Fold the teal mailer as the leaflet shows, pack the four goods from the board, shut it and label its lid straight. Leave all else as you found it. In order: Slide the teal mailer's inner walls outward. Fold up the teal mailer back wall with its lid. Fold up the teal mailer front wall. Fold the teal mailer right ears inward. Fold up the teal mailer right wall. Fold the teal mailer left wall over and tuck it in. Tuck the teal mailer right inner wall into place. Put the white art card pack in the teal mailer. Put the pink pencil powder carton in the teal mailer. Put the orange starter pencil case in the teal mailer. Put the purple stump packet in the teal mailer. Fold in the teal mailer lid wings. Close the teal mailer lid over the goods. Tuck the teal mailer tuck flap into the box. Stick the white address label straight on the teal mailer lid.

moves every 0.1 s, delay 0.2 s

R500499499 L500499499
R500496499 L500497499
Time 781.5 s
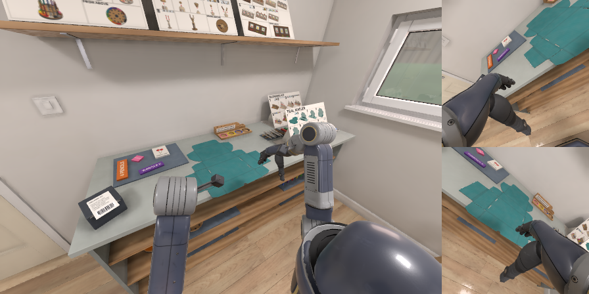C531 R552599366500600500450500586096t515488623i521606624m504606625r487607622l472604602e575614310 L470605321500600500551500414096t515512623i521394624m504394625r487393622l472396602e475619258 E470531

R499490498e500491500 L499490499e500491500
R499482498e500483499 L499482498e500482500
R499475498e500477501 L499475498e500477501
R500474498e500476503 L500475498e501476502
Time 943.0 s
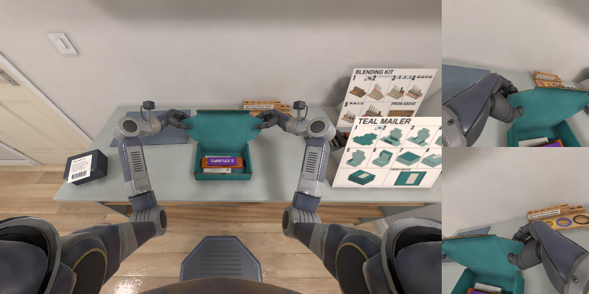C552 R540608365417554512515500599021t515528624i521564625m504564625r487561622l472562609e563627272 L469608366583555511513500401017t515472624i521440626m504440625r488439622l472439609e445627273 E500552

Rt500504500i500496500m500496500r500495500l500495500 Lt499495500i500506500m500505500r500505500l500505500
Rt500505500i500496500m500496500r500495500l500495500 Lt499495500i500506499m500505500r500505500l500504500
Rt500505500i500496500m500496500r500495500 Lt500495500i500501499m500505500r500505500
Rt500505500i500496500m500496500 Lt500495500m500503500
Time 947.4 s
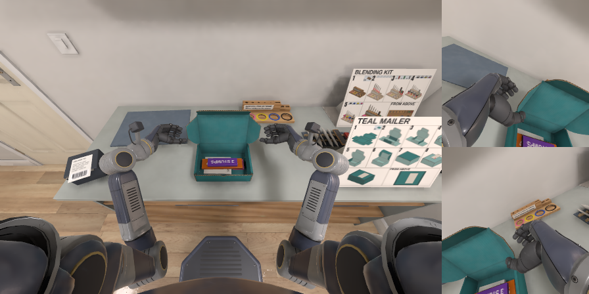C552 R547607349418545535541505591043t515519624i521577625m504576625r488575621l473578609e555633249 L461607350582546534540495409044t515483624i521423625m504425625r487426621l472422609e450634249 E500552

R501498535502482506500i500498500m500499500r500499500e522485545 L499498535502518494500t500497500i500501500m500501500
R496497533501484505500t500508499i500495499m500498499 L504497533501516495500t501492498i500504499m500502499
R496498519500490503500t500501500i500498500m500499500 L504498519501510497500t500498500i500501500m500501500
R497499505t500506499i500496500m500497500 L502499505t500493499i500504500m500502500
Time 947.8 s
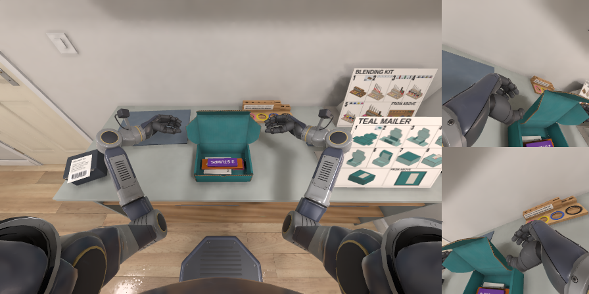C552 R550606363407536509511505599032t515525624i521571625m504571625r488571621l473573609e565627272 L458606363593536508510494401032t515476624i521429625m504429625r487429622l472427609e444627273 E500552

Rt500497500i500501500m500500501 Lt500501500i500500501m500499500
Ri500501500 Lt500503500m500499500
Rt500496501m500501500
Lt500503501
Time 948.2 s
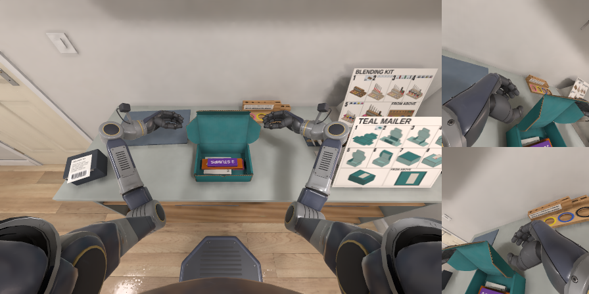C552 R550606364406535506508505600028t515526624i521569625m504570626r488571621l473573609e566626274 L458606365593535505507495400028t515473623i521431626m504430625r487429622l472427609e444626276 E500552

R500500500 Lt500501501
R500500500 L500500499
hold
hold
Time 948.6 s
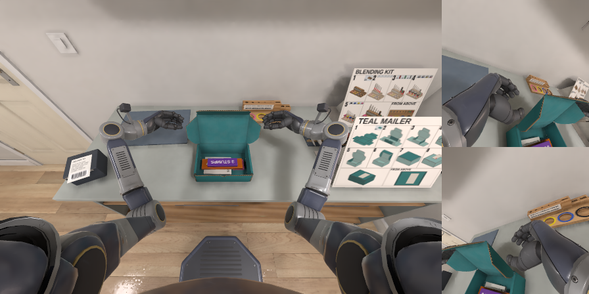C552 R550606365406535506508505599032t515523625i521570625m504570625r488571621l473573609e566626274 L458607365593535505508495400032t515477625i521430626m504429625r487429622l472427609e444626275 E500552

R488499493498503504500 L513499492497497496500
R477499488496505508500 L525498485495493492500
R478498487498507510500 L523499484498491490500
R485498488501508511500 L515499488501491489500
R487500490502508512500 L513500491502492488500
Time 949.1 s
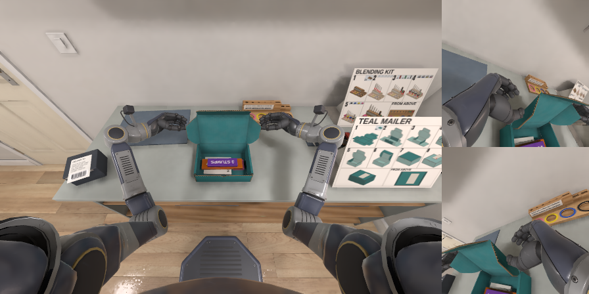C552 R545606362405530509512509599032t515523625i521570625m504570625r488571621l473573609e563628269 L464606362595530509512490401032t515477625i521430626m504429625r487429622l472427609e446628269 E500552

R486501493502507512500 L513501493503493488500
R487501495502505511500 L513501495503495489500
R489500495502503509500t501499500 L511501496502497491500
R493500497t501498500 L507500497
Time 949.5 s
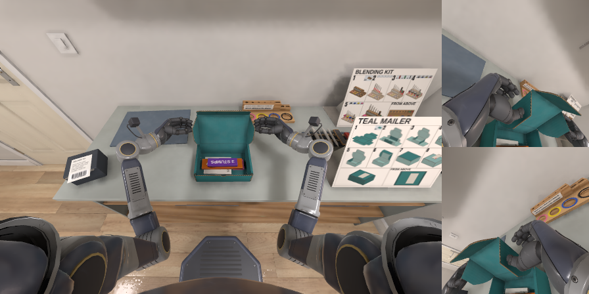C552 R538606359403511521522510597031t515524624i521570625m504570625r488571621l473573609e556633255 L471606359597511522523490403031t515476624i521430626m504429625r487429622l472427609e450633254 E500552

Lt501502500
hold
Lt501503500
R499500498500499501500t501498500 L501500499500501500500
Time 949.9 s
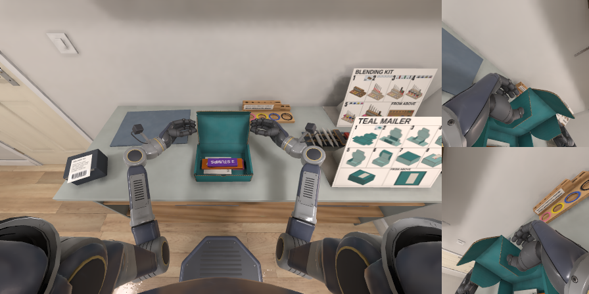C552 R535606359403505523524510597031t515524624i521570625m504570625r488571621l473573609e556633253 L473606358597505524524490404031t515475624i521430626m504429625r487429622l472427609e451633251 E500552

R498502498500494501500t501497500 L502502498500506499500
R498504498500488501500 L502504498500512498500
R498505498500485501500 L502505499500516498500
R498505498500486502500t499498501 L502505498500515499500
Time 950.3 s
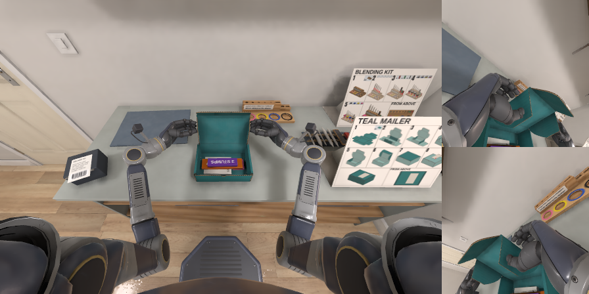C552 R535607358401503514514511598033t516523624i521570625m504570625r488571621l473573609e557632257 L474607358599504515515489402032t516477624i521430626m504429625r487429622l472427609e450633255 E500552

R499504497500491501500t499499501 L502504498500509499500t499502500
R498504496501497500500t499500500 L503504496501503500500t499501500
R497503491503500499500t499506499i500497500m500498500r500494500l500493500 L503503490503501501500t498500500i500500499
R498503485506500499500t500511498i500495499m500497500r500493500 L503503485506500501500m499500501
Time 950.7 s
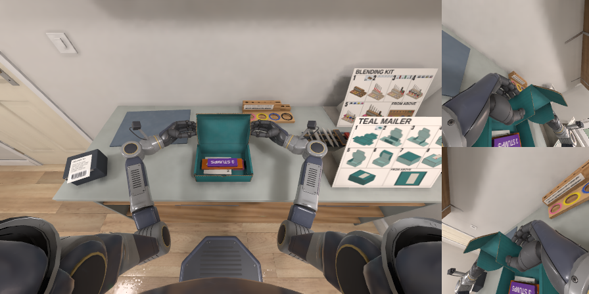C552 R535608357400502500500511599034t516521625i521570625m504570625r488571621l473573609e558631261 L474608357600502501501489401033t516478624i521430626m504430625r487429622l472427609e449631261 E500552

R498504483507499499500t500509498 L503504483507500501500t500497500i500503500r500506500l500506500
R497505483507499499500t500503499i500498499 L503505484507501502500t501491499i500506500m500502500
R496506484508499496500t500498500i500501500m500499500 L503506484508501504500t501485497i500509499m500504499
R496506486507499494500t500497501m499500500 L503506485507501506500t501489497i499507498m500503499
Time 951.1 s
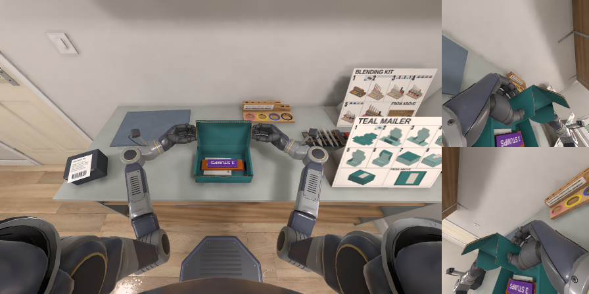C552 R535610352400503500501502600023t516530623i521566624m504568625r488565621l473567609e557632257 L474610351600503501501498400032t515477624i521431625m504429625r487432622l472431610e450633256 E500552

R497504491504499496500t500497501i500502501 L502504490504501504500t501497499i499503499m500501500
Ri500502501m500502501 Lt500504501i499500500m500498500
R497501498500500499500t499497501 L502501499t500507502i500499501
Rt499498500i500501500r500507500l500506500 Lt499508502i500498500
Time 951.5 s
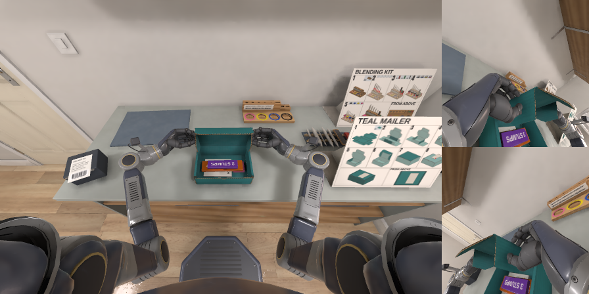C552 R535612347400508500500493600026t516527624i521568625m504567624r488564621l473566609e556633253 L475612347600509500500507400018t516466622i521436625m504432624r488435622l472433610e450633251 E500552

Rm500502501 Lt499505501i500496500m500500501r500494500l500494500
R497500498501499499500i500501500 L502500498501500501500t499504501i500495500
R497502494503499496500 L502503494503500505500i500496501
R497505490506499492500 L502505490506501508500t500503501i500499501r500504500l500504500
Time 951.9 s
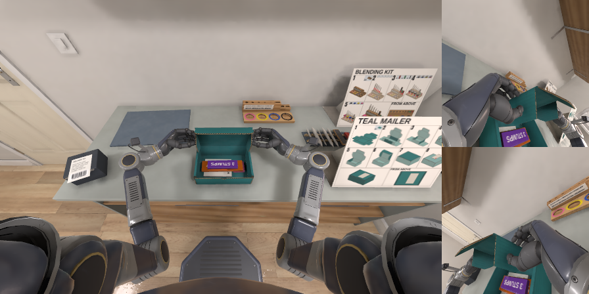C552 R534612347400509500499493600028t516526624i521569625m504569625r488571621l473572609e556633253 L475612347600509500499507400025t515471623i521433624m504429625r487431622l472429610e450633251 E500552

R496507488508499490500i500498500m500499501r500491500l500492500 L503506488508501510500i500503501m500502500r500508500l500508500
R496507488508499489500 L503507488508501511500
R496507488508499488500 L503508488508500513500
R495508489508500486500m499500500 L504508488508500514500
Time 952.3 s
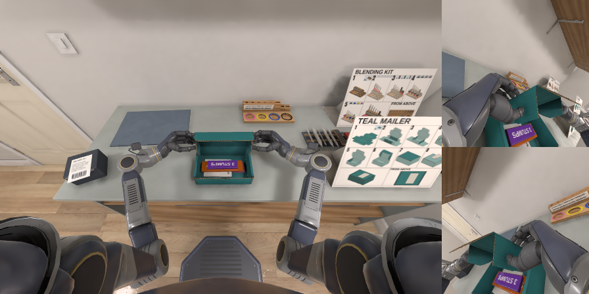C552 R534614343403522501497482598029t515524624i521568625m505568625r488564621l473566609e555633250 L475615343597522501497517402028t516475624i521433626m504430626r487436622l472434610e450634249 E500552

R495509489508500486500 L504509488508500514500
R495510488508500487500 L504510489508500513500i500502499
R496511489508500489500 L503511489508500512500
R496511490507500491500 L503511490507500509500t501499500
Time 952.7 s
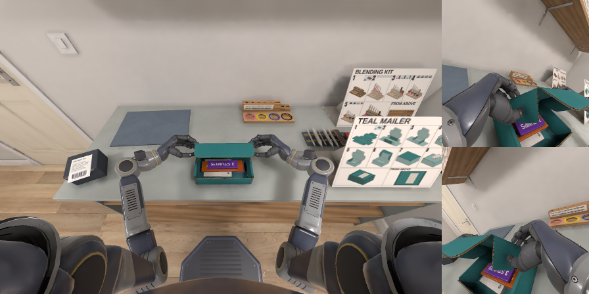C552 R534619339409541505493471596029t514523624i521568625m504567624r488562621l473564609e554634246 L475619339591541505493529404029t514476624i521433626m504430626r488437622l472435610e450634243 E500552

R496507494504500494500 L503508493503500505500
R497503497
hold
hold
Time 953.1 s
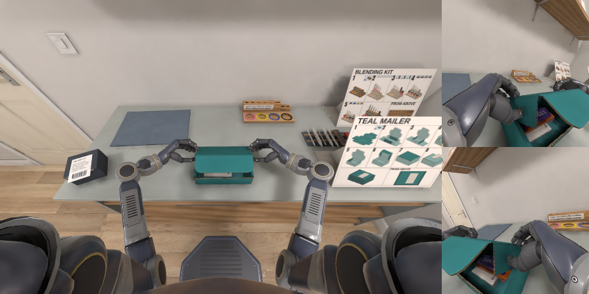C552 R534622337413548509490465593029t513523624i521568625m504567624r488562621l473564609e553634242 L475622337587548509490534407029t514476624i521434625m504429626r488437622l472435610e451634240 E500552

R498500497502495498500m500500501
R499500496504491495500i500501500m500501501r500502500l500502500
R500499495505489493500t501499501i500502500m500502501r500507500l500506500
R500499494505488493500t501498501i500504500m500504501r500509500l500509500
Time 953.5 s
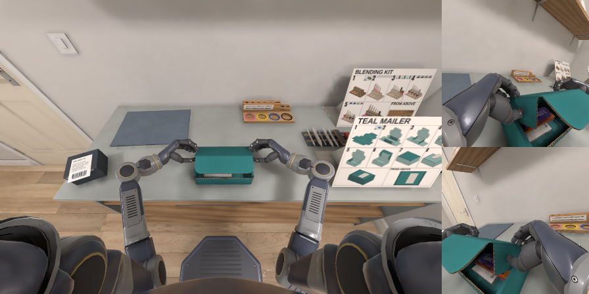C552 R534622336414551505483463591029t514524624i521568625m504568625r488563621l473565609e554634245 L475622336587548508490534406029t514476624i521434625m504429626r488437622l472435610e451634240 E500552

R500499494505488493500r500508500
R500499493504490494500t500497500i500504500m501505500r500506500l500506500
R499500490500497496500t500489500i500511500m501514500r500511500l500511500 L501501499
R498502488497505498500t500497500i500502500m501508501r500502500l500503500
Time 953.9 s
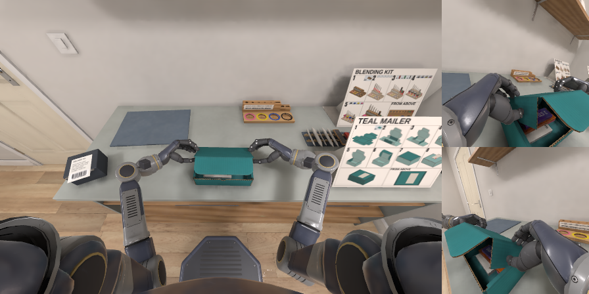C552 R535622334419559496467459585034t515522625i521571625m503570625r488572621l473573609e556633250 L475622336587548508490534406029t514476624i521434625m504430626r488437622l472435610e451634240 E500552

R497503487497508500500t500492500i500508500m501515501r500508500l500508500
R496503488499506502500t500488500i500512500m502520500r500512500l500510500 L500499499
R497503493500503502500i500513500m502521500 L492493500
R497501497i500510499m502517499 L484485501
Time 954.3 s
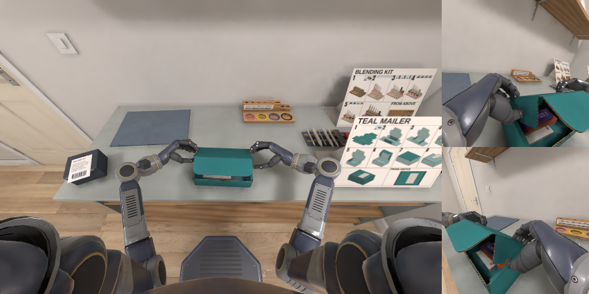C552 R535623330420560500472462588052t515514625i521581626m504581625r488580622l473583610e554634246 L475622336587548508490534406029t514476624i521434625m504430626r488437622l472435610e451634240 E500552

Rm500505500l500502500 L485471497496499502500t501501500i500498500m500499499r500497500l500497500
Rm499493501l500502499 L491458492491498503500t500502500i500496500r500493500l500493500
Ri500498500m499491501 L496454488488497504500t500511500i500486500m500489500r500487500l500483500
Ri500497501m499493501 L502458486487498505500t500503500i500494500m500497500r500492500l500492500
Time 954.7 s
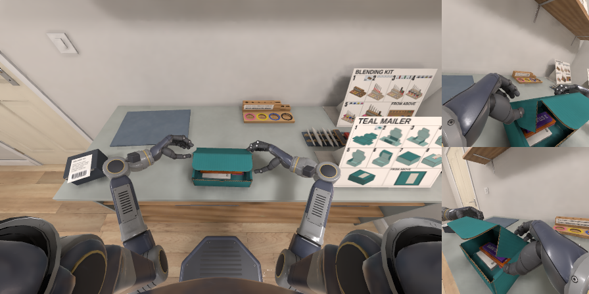C552 R535623329419559501474462588078t514504625i521595625m505599624r488590621l472591609e553634242 L470613335586550506490529405029t515476624i521433625m504430625r487436622l472434610e451634245 E500552

Ri500496501m499493500 L520472487486498505500t500509500i500490500m500491500r500488500l501490499
Ri500496501 L537487490485498505500t500511500i500490500m500490500r500487500l500489499
Ri500496500m500494500 L547497494485498504500t500510500i500490500
Rm500494500 L550502498486497504500l500495500
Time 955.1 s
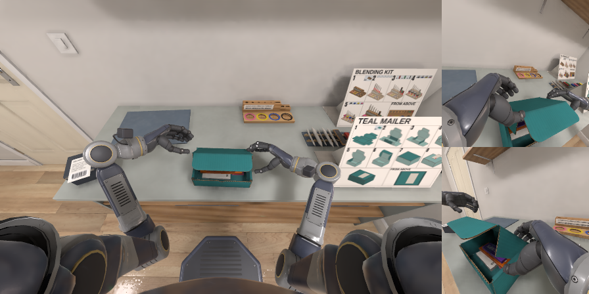C552 R535623329419559502474461588074t514504625i521593625m504593625r488590621l473589609e553634242 L475598330582557499493509401048t515484625i521422625m504421625r487422622l473419609e449632258 E500552

Ri499497500 L551504500486497505500
Ri499497500m500495500 L551505501485498505500
Rm500495500 L550508501485498505500
L546509502487497504500
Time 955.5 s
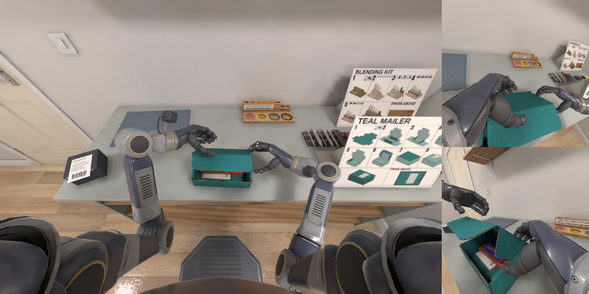C552 R535623329419559502474461588072t514504625i521590625m504591625r488590621l473589609e553634242 L497599329578561489497486401063t515492624i521414625m504414625r487413622l472411609e452631264 E500552

L528506501492498502500
Rm499495500 L509501499
hold
L498499499501500500500
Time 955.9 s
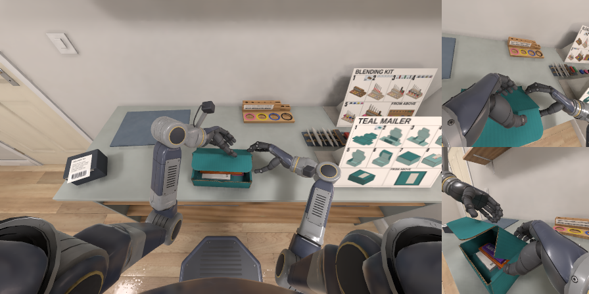C552 R534623329419559502474461588071t514504625i521590625m504590625r488590621l473589609e553634242 L512603330576562481501470405063t515492624i521414625m504414625r487413622l472411609e457627272 E500552

R499502498500501500500t501496500i500502501m500499500r500504500l499507498 L499500498
R498503496499505502500i500503501m500500501 L498503493505502501500
R496503492499510504500t500496499i500504500m500502500r500504500l499506498 L496505487509503501500
R494503490499513505500t500495500i500506500m500505500r500505500l499506497 L495506484510504500500
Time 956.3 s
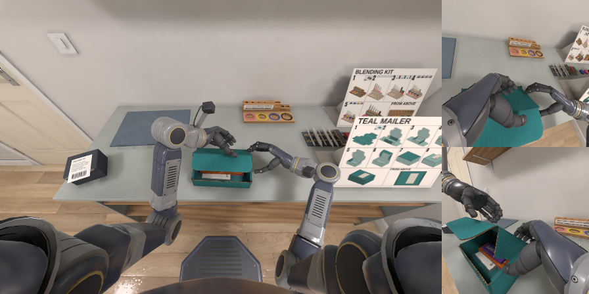C552 R534623329419558503476461589074t515502625i521591626m504591625r488592621l473591608e553634242 L512603329576563481500471404063t515492624i521414625m504414625r487413622l472411609e457627272 E500552

R493503490500512505500t500495500i500506500m500505500r500505500l499505498 L496506484509504500500
R495506494506508504500t500493500i500508499m500507500r500507500l500506497 L497504490506502501500
R498508497512503502500t500496500i500504500m500506500 L499502496503500500500
R500507499509501500500i500501500 L500504498506500500500
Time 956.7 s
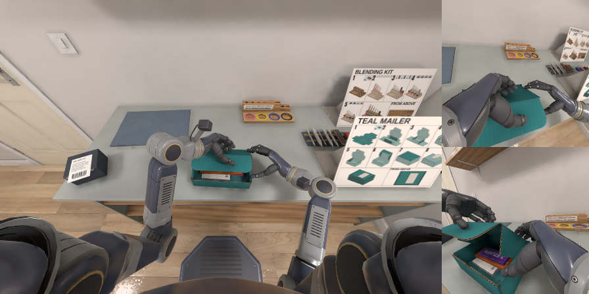C552 R532624326417552518494459591088t515495625i521600626m504598626r488598622l472597606e549632228 L511606324574566486495485401063t515492624i521414625m504414625r487413622l473411609e454631262 E500552

Rt493496499m500501500 L500506497512500500500
Rt489495498m500499500 L500507495515500499500
Rt487494498l499502499 L499508495516500499500t499500500
Rt485493497 L499511496516500499500
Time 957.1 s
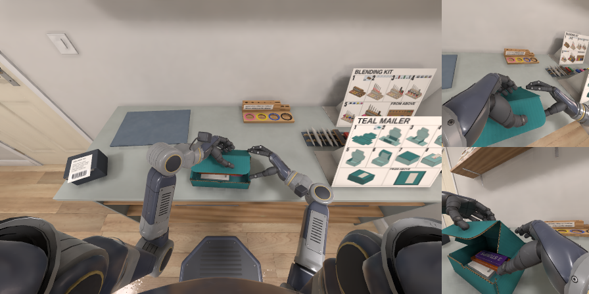C552 R533625326416549524496451587091t524496626i521600626m504603626r488602622l473599605e547631224 L510607323574567495495498400064t516493624i521414625m504414625r487413622l473411609e452633255 E500552

Rt484493497 L499514499516500498500
Rt483492496 L499516503512500498500
Rt482492496 L499517506507500499500t497499500
Rt481491496 L500517510502500500500
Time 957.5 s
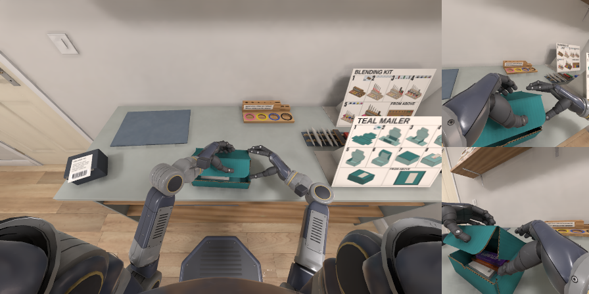C552 R533625326416549524496451587090t522495625i521600626m504602626r488602622l472600605e547631225 L510613323576565511495522403065t517494624i521414625m504414625r487413622l473411609e446633234 E500552

Rt480491496 L500516512499499501500t496497500
R498507501502500499500t480490495 L500511510498499501500t496494500
Rt498498499 Lt497493500
Rt510504503 Lt499493500i500503500m500501500r500501500
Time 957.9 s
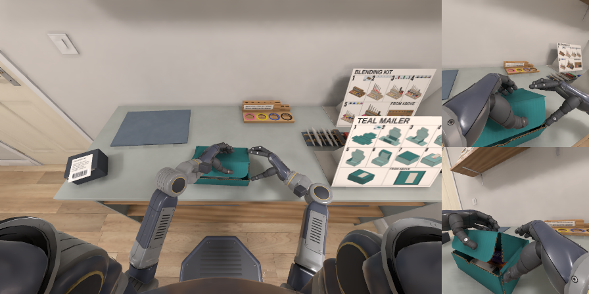C552 R532626326417550524495451587096t504488622i521600626m504602626r488602622l472600605e547631224 L511618326575565512495523403068t516497624i521414625m504414625r488412622l473410609e445633233 E500552

Rt512505504 Lt500491500i500505500m500502500
Lm500503500r500501500
Rt506504502 Lt499491500i500504500m500503500r500501500l500501500
R501495500t506504502 Lt499490500m500503500
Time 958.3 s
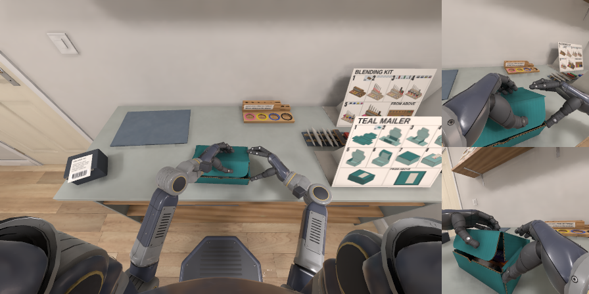C552 R532626326417550524495450586096t511489623i521600626m504602626r488602622l472600605e547631224 L511618327575565511495523403064t516496624i521418625m504415625r488411622l473410609e446633234 E500552

R502487500 Lt499492500m500501500r500501500
R500484502t504504501 Lt499495500i500499500r500501500l499503501
R495487506t500501500 Lt499497500
R491492507t498499500 Li500498500m500499500r500501500
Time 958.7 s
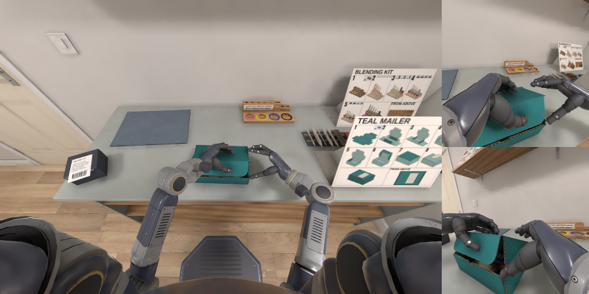C552 R533622327417550525495449586092t517494625i521600626m504602626r488602622l472600605e547631225 L511618327575565511495523403059t516493624i521420625m504418625r488410622l473409608e446633234 E500552

R492498506 Lt499498500
R495503503t499499500
R498505501
R500507500 Lt498498500i500499500
